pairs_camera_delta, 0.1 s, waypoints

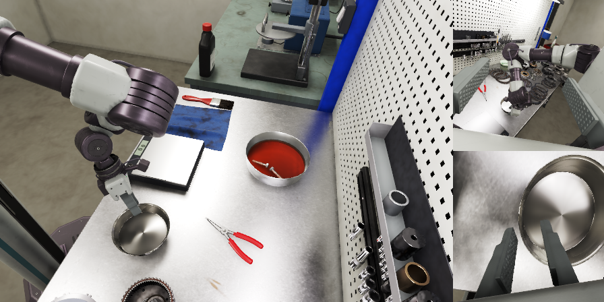R -251 162 779, 27 79 55, 42 42 -80, 32. L -325 -489 630, 34 74 -58, -93 18 -32, 104. Camera 726, 5 -68 -73

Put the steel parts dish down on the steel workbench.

R: position x=+24 y=-61 z=-51 rotation rx=+0.0 ry=-0.1 rz=+0.1 grip=+46 | L: position x=+0 y=+0 z=+0
